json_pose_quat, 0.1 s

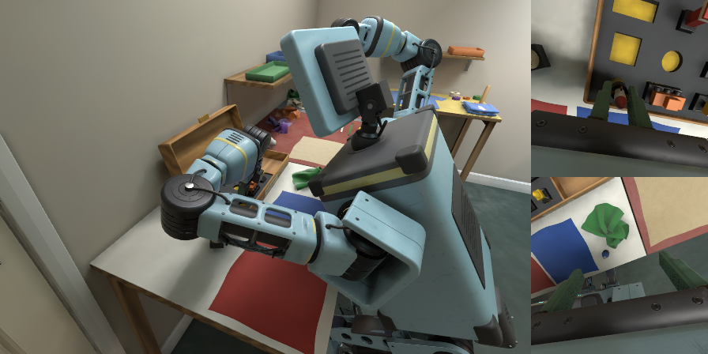R 347 -257 1111, 0 0 -100, 0 -100 0, 110. L 477 107 860, 21 4 -98, 18 -98 0, 23. Base. Camera 60 650 1374, 44 -71 -55, -84 -54 3
{"right": {"position": [0.347, -0.257, 1.111], "rotation": [0.000, 1.000, 0.000, 0.001], "gripper": 0.110}, "left": {"position": [0.477, 0.107, 0.860], "rotation": [0.008, -0.990, -0.092, -0.106], "gripper": 0.023}, "base": [0.000, 0.000, 0.000]}

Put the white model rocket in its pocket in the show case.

{"left": {"position": [0.477, 0.108, 0.855], "gripper": 0.018}}
